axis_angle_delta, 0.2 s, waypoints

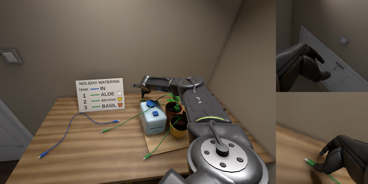R 574 -594 54, 12 7 -99, 50 -87 0, 14, tips 13 21 105, 13 58 106, 5 37 62, -9 34 55, -18 32 50. L 532 211 251, 85 -4 -53, -52 20 -83, 14, tips 13 -21 105, 13 -58 105, 6 -37 62, -8 -33 55, -18 -34 49. Base. Head -46 37. Camera 114 -64 622, 55 -57 -61, -72 -70 0

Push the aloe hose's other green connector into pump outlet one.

right position: 0.0 0.0 -2.6; rotation: -0.68 -0.68 -0.25 0.1; thumb: 0.0 0.0 0.0; index: 0.0 0.0 0.0; middle: 0.0 0.0 0.0; ring: 0.0 0.0 0.0; little: 0.0 0.0 -0.1
left position: 0.0 0.0 0.0; rotation: -0.86 -0.50 0.09 0.1; thumb: 0.0 0.0 0.0; index: 0.0 0.0 0.0; middle: 0.0 0.0 0.0; ring: 0.0 0.0 0.0; little: 0.0 0.0 0.0
base: 0.0 0.0 0.0
